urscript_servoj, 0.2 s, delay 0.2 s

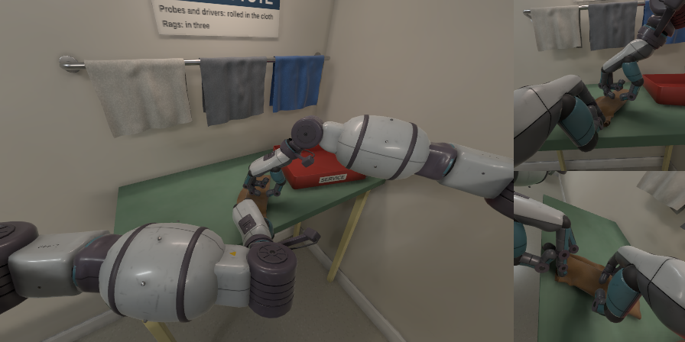R joints 113 59 -76 108 95 -59 -18, 726 -190 25, 0 0 -100, 45 89 0, 4, tips 24 41 133, 27 76 136, 9 54 93. L joints 111 18 -99 128 3 -108 132, 639 -144 15, 55 -35 -76, -82 -41 -41, 0, tips 29 -52 101, 26 -55 152, 8 -54 93. Torso joints 268. Base. Head -17 33. Camera 265 -26 437, 80 -25 -54, -29 -96 0
servoj([1.9688, 1.0333, -1.3226, 1.8835, 1.6568, -1.0254, -0.3157]) # right
rq_move(246) # right
set_thumb([0.024, 0.041, 0.133]) # right
set_index([0.027, 0.076, 0.136]) # right
set_middle([0.009, 0.054, 0.093]) # right
servoj([1.9459, 0.3161, -1.7243, 2.2379, 0.0496, -1.8772, 2.2976]) # left
rq_move(255) # left
set_thumb([0.029, -0.052, 0.101]) # left
set_index([0.026, -0.055, 0.152]) # left
set_middle([0.008, -0.054, 0.093]) # left
set_torso([0.268])
set_base([0.000, 0.000, 0.0000])
set_head([-0.2970, 0.5756])

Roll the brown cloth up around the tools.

servoj([1.9995, 1.0357, -1.3271, 1.8862, 1.6753, -1.0411, -0.3090]) # right
set_thumb([0.024, 0.041, 0.134]) # right
set_index([0.027, 0.076, 0.135]) # right
servoj([1.9552, 0.3192, -1.7025, 2.2467, 0.0706, -1.8861, 2.2781]) # left
set_thumb([0.030, -0.055, 0.100]) # left
set_index([0.023, -0.055, 0.151]) # left
set_torso([0.269])
set_base([0.000, 0.000, 0.0002])
